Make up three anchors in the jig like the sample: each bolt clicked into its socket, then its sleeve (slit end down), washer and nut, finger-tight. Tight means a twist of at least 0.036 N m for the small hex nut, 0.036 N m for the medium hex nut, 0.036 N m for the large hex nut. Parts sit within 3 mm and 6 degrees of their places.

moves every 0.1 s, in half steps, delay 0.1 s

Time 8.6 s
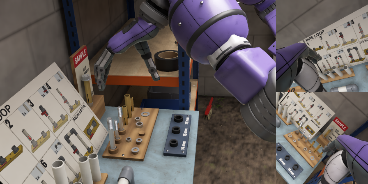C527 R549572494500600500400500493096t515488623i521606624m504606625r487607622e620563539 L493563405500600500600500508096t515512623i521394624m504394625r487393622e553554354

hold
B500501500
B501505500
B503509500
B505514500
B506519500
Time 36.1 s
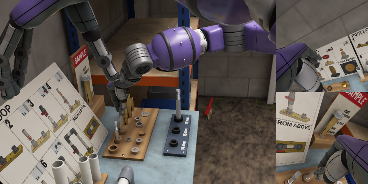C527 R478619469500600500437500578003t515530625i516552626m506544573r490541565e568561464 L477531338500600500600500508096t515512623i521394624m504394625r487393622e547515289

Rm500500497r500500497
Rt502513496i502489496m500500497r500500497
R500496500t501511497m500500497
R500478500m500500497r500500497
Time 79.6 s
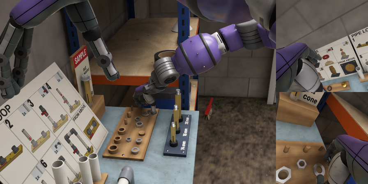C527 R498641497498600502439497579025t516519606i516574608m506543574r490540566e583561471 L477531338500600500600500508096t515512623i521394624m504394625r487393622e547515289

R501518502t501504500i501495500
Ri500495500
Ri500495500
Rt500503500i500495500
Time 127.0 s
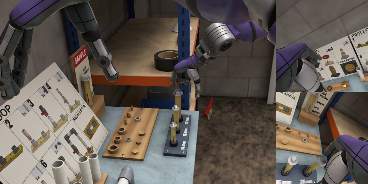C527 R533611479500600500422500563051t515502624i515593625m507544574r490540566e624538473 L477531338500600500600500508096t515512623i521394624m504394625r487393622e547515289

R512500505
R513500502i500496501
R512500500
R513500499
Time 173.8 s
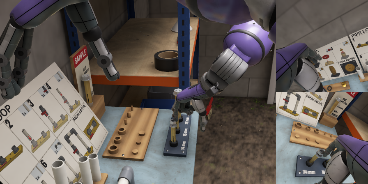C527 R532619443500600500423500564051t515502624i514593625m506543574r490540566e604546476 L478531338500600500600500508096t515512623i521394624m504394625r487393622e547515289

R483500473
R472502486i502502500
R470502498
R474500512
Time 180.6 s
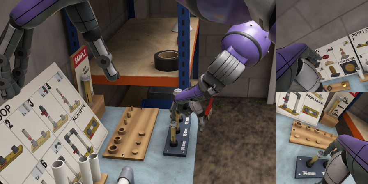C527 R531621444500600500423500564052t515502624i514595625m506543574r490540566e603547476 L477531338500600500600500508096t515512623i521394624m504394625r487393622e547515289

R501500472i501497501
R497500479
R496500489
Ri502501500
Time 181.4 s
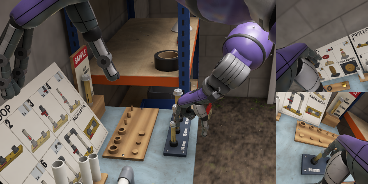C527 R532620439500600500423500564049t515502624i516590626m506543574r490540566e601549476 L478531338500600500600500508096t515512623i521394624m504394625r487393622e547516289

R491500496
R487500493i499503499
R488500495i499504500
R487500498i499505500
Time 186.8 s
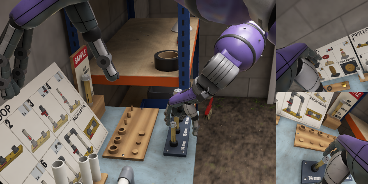C527 R525620441500600500423500564052t515502624i515595625m506543574r490540566e598551475 L477531338500600500600500508096t515512623i521394624m504394625r487393622e547516289

R504500511
R506500511i500498500
R508500511i499498500
R511500508i499497501
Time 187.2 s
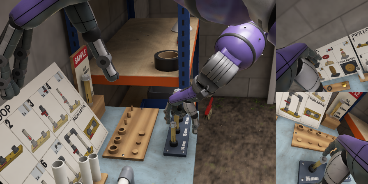C527 R526620443500600500423500564051t515502624i516593625m506543574r490540566e600550475 L477531338500600500600500508096t515512623i521394624m504394625r487393622e547516289

R510500506
R511502503
R513502502i500497500
R513500502
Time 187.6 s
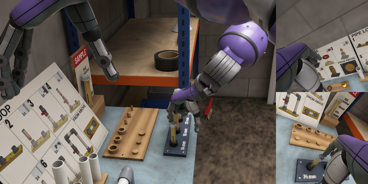C527 R528620444500600500423500564051t515502624i515593626m506543574r490540566e602548476 L477531338500600500600500508096t515512623i521394624m504394625r487393622e547516289

R511500503i501496500
R507500505
Ri501500500
Ri500502500
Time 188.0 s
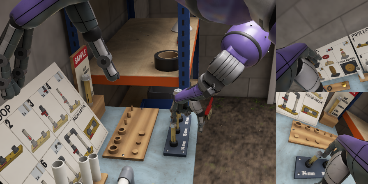C527 R530621445500600500423500564049t515502624i515590625m506543574r490540566e604547476 L478531338500600500600500508096t515512623i521394624m504394625r487393622e547516289

hold
hold
R501500497
R501500493
R503500489
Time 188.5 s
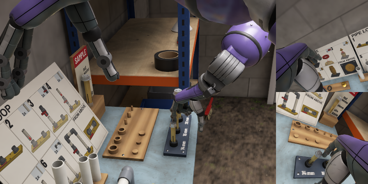C527 R530621445500600500423500564050t515502624i515591625m506543574r490540566e604547476 L477531338500600500600500508096t515512623i521394624m504394625r487393622e547516289

R506500490
R507500492
R508500489
R507500487
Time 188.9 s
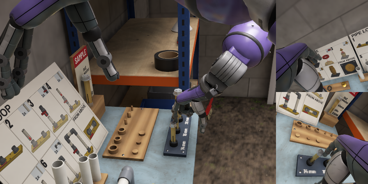C527 R531621443500600500423500564051t515502624i514594625m506543574r490540566e604547476 L477531338500600500600500508096t515512623i521394624m504394625r487393622e547516289

R504500486
R499500487i502499500
R497500486
R494498485
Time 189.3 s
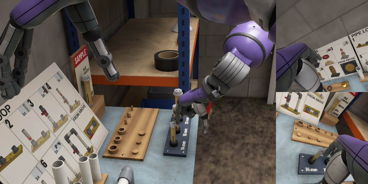C527 R532621441500600500424500565051t515502624i513593625m506543574r490540566e603548476 L478531338500600500600500508096t515512623i521394624m504394625r487393622e547516289

R501500502500500500500i504497501
Ri505496502
hold
Ri503497501
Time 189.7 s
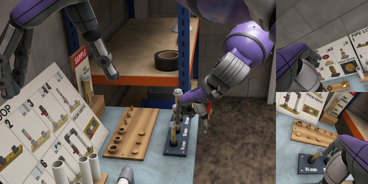C527 R532621442500600500424500565051t515502624i515592625m506543574r490540566e602548476 L478531338500600500600500508096t515512623i521394624m504394625r487393622e547515289

R498500496
hold
R501498497500496500500
R505492497498494501500
R508486498498494501500
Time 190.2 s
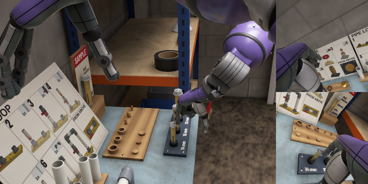C527 R532620442500600501424500565050t515502624i515592626m506543574r490540566e603548476 L477531338500600500600500508096t515512623i521394624m504394625r487393622e547516289

R505490502500496500500i500499500
R499496503t500502499i498498497
R494496506500502500500t500507494i498493488
R484494509500506500500t500512485i499490482
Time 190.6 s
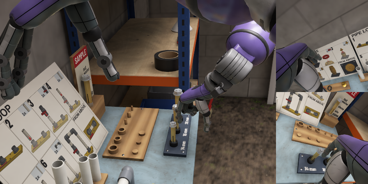C527 R533619442500600500422500563048t515503624i517589626m506543574r490540566e605546476 L478531338500600500600500508096t515512623i521394624m504394625r487393622e547516289

R469500515500508500500t500511484i500491485
R458508519499506498500t501509488i501491493
R453516523500506500500t501511495i501490499
R457518521500506500500t501510498i500495500
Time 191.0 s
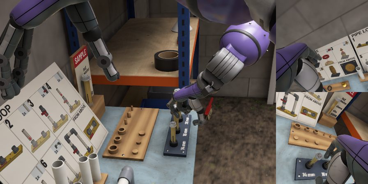C527 R528619444500600500425500566028t516516608i516576608m506543574r490540566e602548476 L478531338500600500600500508096t515512623i521394624m504394625r487393622e547516289

R466520517500506500500t501503500i501495500
R476518511500506500500i501495500
R489518506501506502500t500499500i501495500
R498516501501506502500t500502500i501495500
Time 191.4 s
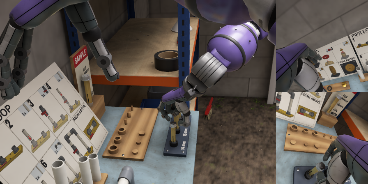C527 R521623448501600499428501569017t517523607i517568608m506543574r490540566e596552475 L477531338500600500600500508096t515512623i521394624m504394625r487393622e547516289

Rt500504500i500495500
Rt500505500i500495500
R500500500t501505500i500500499
Ri500501499
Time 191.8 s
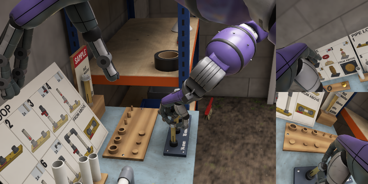C527 R520625448500600500430500571011t517527607i518563608m506543574r490540566e595553475 L477531338500600500600500508096t515512623i521394624m504394625r487393622e547516289

Rt500503499
Rt500503499
Rt500504500
hold
Rt500503500
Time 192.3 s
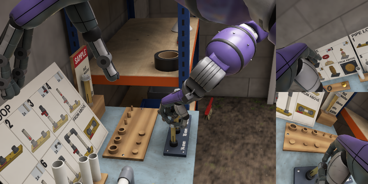C527 R520625448500600500430500571006t518533606i518564608m506543574r490540566e595553475 L477531338500600500600500508096t515512623i521394624m504394625r487393622e547516289

Rt500500499i500497499
Rt500504497i501493497m500500497r500501498
Rt501508495i502489495r500500497
Rt501509495m500500497r500500497
Rt501510495m500500497r500500497
Rm500500497r500500497
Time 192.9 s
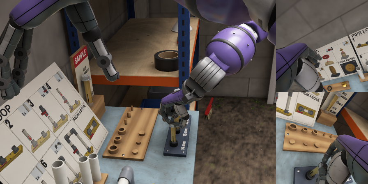C527 R520625448500600500430500571004t518533606i518562607m506543571r490540563e595553475 L477531338500600500600500508096t515512623i521394624m504394625r487393622e547516289

Rm500500497r500500497
Rt501510495i502490496m500500497r500500497
R500500500500504500500
R500500500500518500500m500500497r500501498
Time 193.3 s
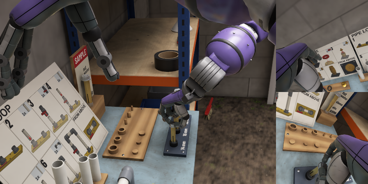C527 R520625448500600500430500571004t518534606i518562607m506543567r490540559e595553475 L477531338500600500600500508096t515512623i521394624m504394625r487393622e547516289

R500500500500528500500
R499500498500532500500
R501500497500534500500m500501498r500501499
R502500499500534500500
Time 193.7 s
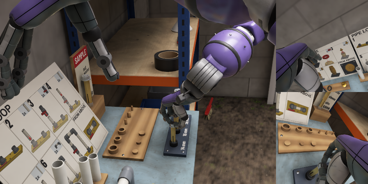C527 R520625448500600500443500582004t517534606i519561608m506543564r490541557e591556474 L477531338500600500600500508096t515512623i521394624m504394625r487393622e547516289

R502502499502532499500
R502502499502532499500m500501499r499501499
R501500497500534500500
R501500497500534500500
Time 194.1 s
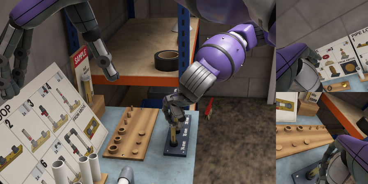C527 R520625448500600500464500593004t517534606i519562608m506545563r490542556e586560472 L477531338500600500600500508096t515512623i521394624m504394625r487393622e547515289

R501502497499534498500
R502502499499534498500
R502502499500534500500
R503502496500534500500
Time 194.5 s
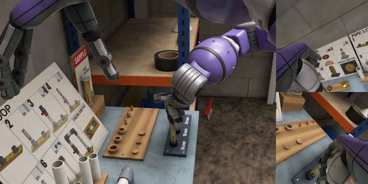C527 R520625448500600500487500599004t516534606i519562608m506545562r489543556e581563470 L477531338500600500600500508096t515512623i521394624m504394625r487393622e547515289

R503502496500528500500e478506489
R501502497499516498500t504509495i501490494
hold
R502500499500496500500
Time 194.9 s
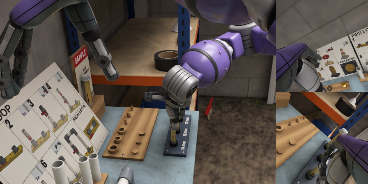C527 R520625448500600500506500600004t516534606i519562608m506545562r489543556e577565468 L477531338500600500600500508096t515512623i521394624m504394625r487393622e547515289

hold
hold
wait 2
R500498500t502505498i501494497
Rt500501500i500499500
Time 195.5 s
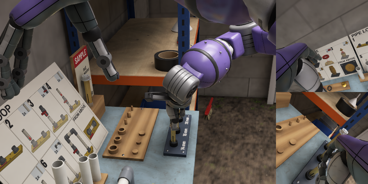C527 R520625448500600500504500600004t517534606i518562608m506545562r489543556e577565468 L477531338500600500600500508096t515512623i521394624m504394625r487393622e547515289

Rt500499500i500501500
R500498500t500498500i500502500
R500498500t500497501i500503500
Rt500497500i500503500
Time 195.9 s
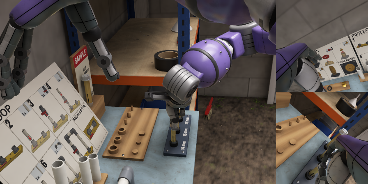C527 R520624448500600500504500600006t517533606i518563608m506545562r489543556e577564468 L477531338500600500600500508096t515512623i521394624m504394625r487393622e547515289

Rt500493502i499505500m500499504r500499503
Rm500499506r501498506
Rt500495500m500500506r501497507
Rt500498499m500500506r500499506
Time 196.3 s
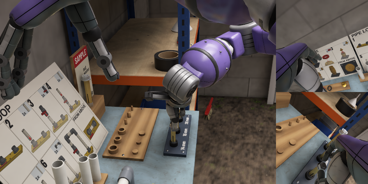C527 R520624448500600500504500600014t517527607i517568608m506544566r490542559e577564468 L477531338500600500600500508096t515512623i521394624m504394625r487393622e547515289

R500494500500498500500t499495499i499504499m500500505r500500504
R500484500501494502500t498491501i499509500m500499505
R502474499501488502500t498492501i499508500r500500502
R506468499500478500500t499495500
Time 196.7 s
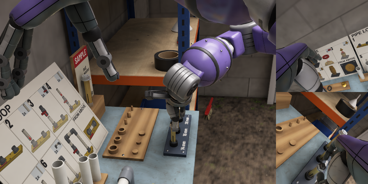C527 R520623448499600500502500600023t516521607i516573608m506544573r490541565e578564469 L477531338500600500600500508096t515512623i521394624m504394625r487393622e547515289

R510464497500470500500
R512462498500466500500t501499500
R514464497499464498500
R517464498499464498500
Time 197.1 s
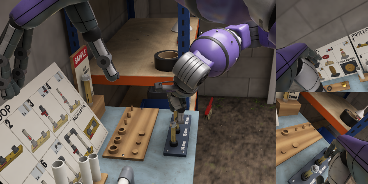C527 R522616447499600500483500599029t515516607i516578608m506543574r490540566e583559471 L477531338500600500600500508096t515512623i521394624m504394625r487393622e547515289

R519464497500464500500
R520466496500466500500
R520466496500466500500
R520468496500466500500
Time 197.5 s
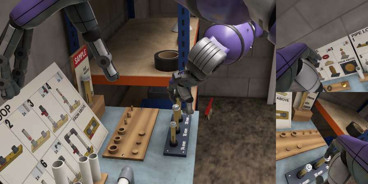C527 R526608447499600500459500591030t516516607i516578608m506543574r490540566e592553474 L477531338500600500600500508096t515512623i521394624m504394625r487393622e547515289

R518472495500470500500
R516478496500476500500
R511486499500484500500
R504494500
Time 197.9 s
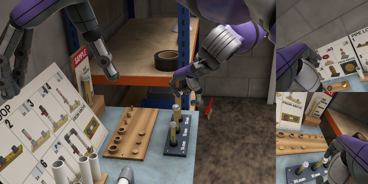C527 R530602446499600501440499580030t516516607i516578608m506543574r490540566e601547476 L478531338500600500600500508096t515512623i521394624m504394625r487393622e547515289

hold
hold
hold
hold
